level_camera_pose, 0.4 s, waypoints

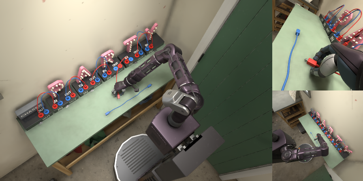R 41 1419 616, -4 98 -18, -98 -7 -16, 21, tips 13 22 104, 20 56 105, 5 56 105, -8 34 55, -18 33 50. Base. Camera 2285, 10 90 42, 99 -11 0
R510855404496598482402493484021t500500500i500500500m500500500r500500500l500500500 B500500500

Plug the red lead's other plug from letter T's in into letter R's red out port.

R510855404496598481402493484012t500504500i500495500m500495500l500500499
